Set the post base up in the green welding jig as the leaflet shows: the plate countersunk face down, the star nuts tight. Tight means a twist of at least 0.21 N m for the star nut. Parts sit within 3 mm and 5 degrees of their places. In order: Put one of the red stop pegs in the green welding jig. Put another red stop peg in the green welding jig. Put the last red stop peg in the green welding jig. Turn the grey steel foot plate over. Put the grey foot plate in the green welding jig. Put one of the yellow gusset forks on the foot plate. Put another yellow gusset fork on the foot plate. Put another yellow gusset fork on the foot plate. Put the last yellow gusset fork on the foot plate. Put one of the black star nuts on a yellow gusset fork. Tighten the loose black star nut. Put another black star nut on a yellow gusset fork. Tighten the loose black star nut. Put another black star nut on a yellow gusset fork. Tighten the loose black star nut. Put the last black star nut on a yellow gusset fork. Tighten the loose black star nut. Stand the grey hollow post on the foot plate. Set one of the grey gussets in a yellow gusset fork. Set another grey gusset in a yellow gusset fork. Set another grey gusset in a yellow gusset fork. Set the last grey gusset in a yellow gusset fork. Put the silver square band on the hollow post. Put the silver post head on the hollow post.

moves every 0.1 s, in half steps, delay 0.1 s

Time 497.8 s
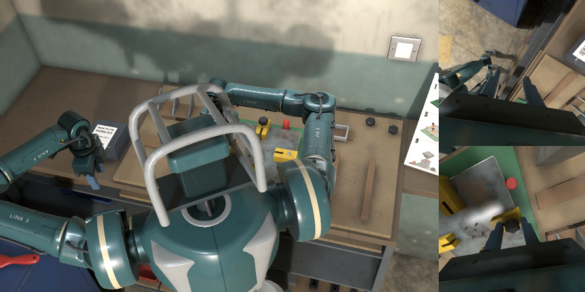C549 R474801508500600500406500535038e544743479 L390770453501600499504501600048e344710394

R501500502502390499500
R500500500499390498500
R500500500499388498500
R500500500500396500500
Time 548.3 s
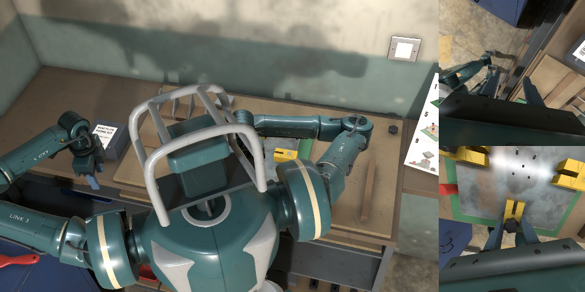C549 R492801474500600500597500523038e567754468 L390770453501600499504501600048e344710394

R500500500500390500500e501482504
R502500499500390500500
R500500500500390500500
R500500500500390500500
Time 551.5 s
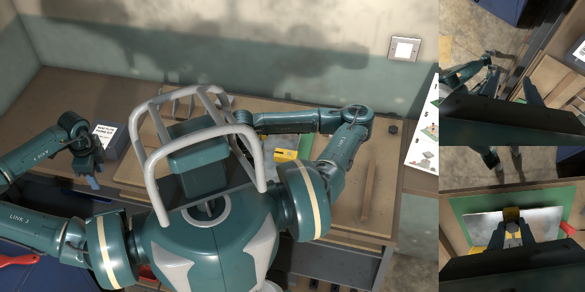C549 R492801474500600500404500526029e567747469 L390770453501600499504501600048e344710394

R502500503502612499500
R502500503502610499500
R504500502502610499500
R504500502502612499500
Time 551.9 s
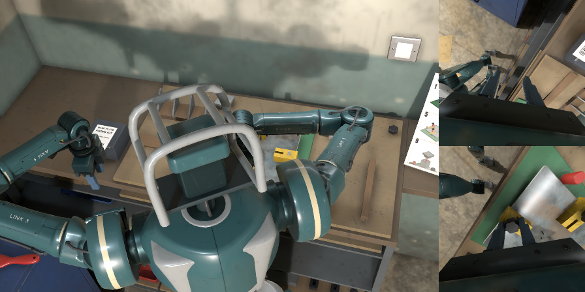C549 R492801474500600500445500583029e567749469 L390770453501600499504501600048e344710394

R504500502502612499500
R504500502500610500500
R503500500500610500500
R503500500502610499500
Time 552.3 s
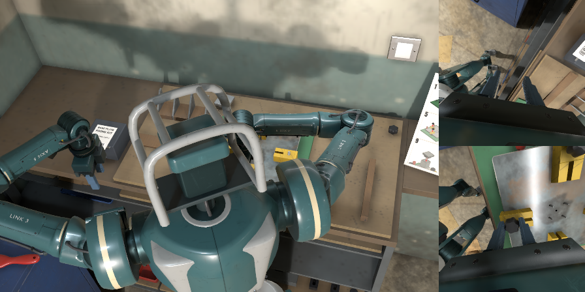C549 R492801474500600500533500594029e567751468 L390770453501600499504501600048e344710394

R503500500500610500500e499504498
R503500500500612500500
R503500500499610498500
R503500500500610500500
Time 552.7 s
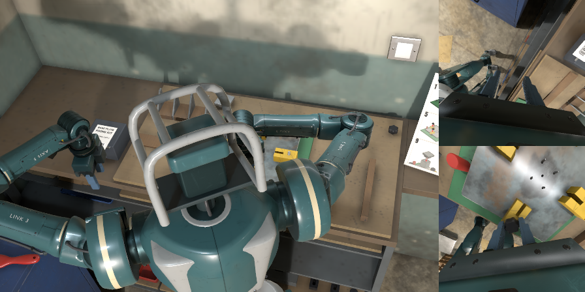C549 R492801474500600500587500549029e567753468 L390770453501600499504501600048e344710394

R502500499500612500500
R503500500500608500500
R501500502500582500500
R500500500500488500500
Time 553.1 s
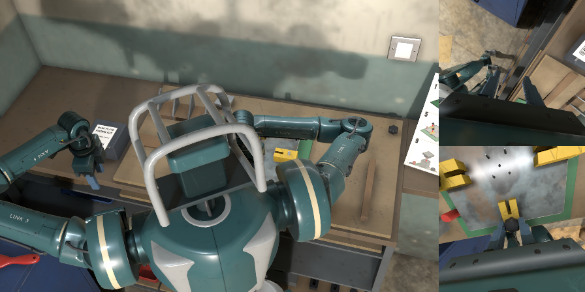C549 R492801474500600500596500471029e566756467 L390770453501600499504501600048e344710394

hold
hold
hold
hold
R500500500500496500516
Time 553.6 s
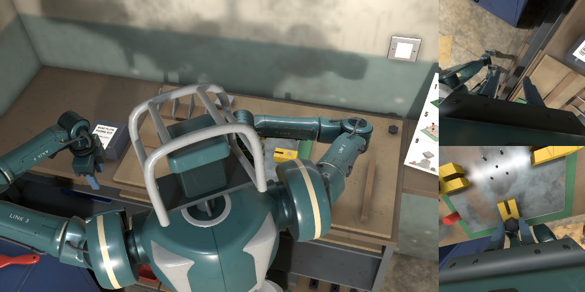C549 R492801474500600500594500466028e566756467 L390770453501600499504501600048e344710394

hold
R500500500
hold
R500498500
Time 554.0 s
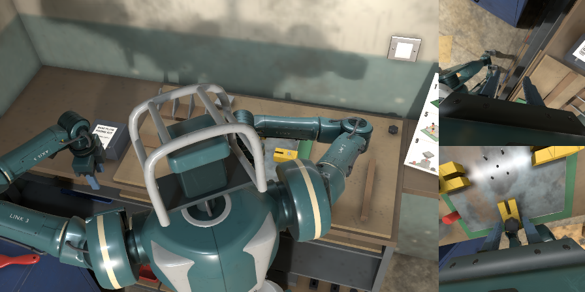C549 R492801474500600500595500467044e566756467 L390770453501600499504501600048e344710394

R502482499
R506462501500498500500
R531456514500484500500
R562460526499468498500
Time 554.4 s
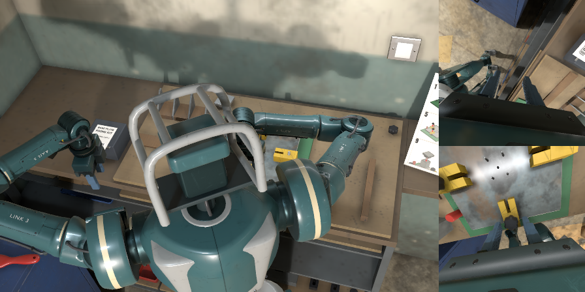C549 R492797474500600500595500468044e567754467 L390770453501600499504501600048e344710394

R587480535499458498500
R597502539500452497500
R601514541499448496500
R600516542499448496500
